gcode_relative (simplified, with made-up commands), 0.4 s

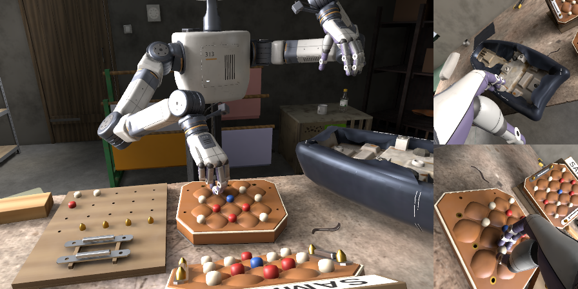R 618 -228 58, 0 0 -100, 99 17 0, 11, tips 16 33 125, 25 58 126, 6 59 125, -10 41 59, -22 41 54. L 541 189 311, 0 0 -100, -100 0 0, 96, tips 15 12 123, 21 -106 124, 4 -106 125, -13 -107 122, -28 -104 102. Base. Camera 1253 -477 436, -86 35 -36, 38 92 -2

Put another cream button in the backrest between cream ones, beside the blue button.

T1 G91 G1 X0.2 Y0.0 Z-3.0 A0.0 B0.0 C0.0 S0.0
